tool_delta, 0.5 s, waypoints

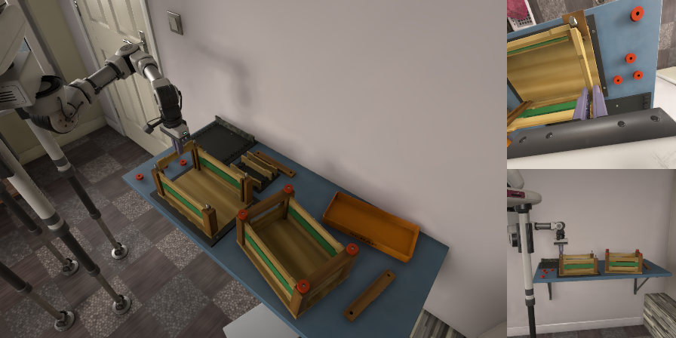R -271 716 824, 0 100 -1, -75 0 66, 7. Base. Camera 873, 0 70 71, 100 -1 0

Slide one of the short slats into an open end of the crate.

R499500564500500500493
